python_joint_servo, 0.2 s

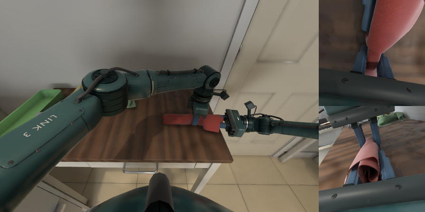R joints 83 60 -124 85 22 61 45, 466 -207 880, 18 98 -6, 98 -18 -1, 27. L joints 90 -18 -100 49 96 -82 -32, 476 -152 870, 2 0 -100, -99 17 -2, 19. Torso joints 343. Base. Head 0 42. Camera 113 0 1278, 74 0 -67, 0 -100 0
right.servo_j([1.449, 1.056, -2.170, 1.480, 0.391, 1.072, 0.786])
right.gripper.move(0.027)
left.servo_j([1.573, -0.317, -1.748, 0.863, 1.671, -1.436, -0.567])
left.gripper.move(0.019)
torso.move(0.343)
base.move(0.000, 0.000, 0.000)
head.move(0.000, 0.732)

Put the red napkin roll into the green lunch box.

right.servo_j([1.450, 1.061, -2.171, 1.480, 0.388, 1.076, 0.786])
left.gripper.move(0.013)
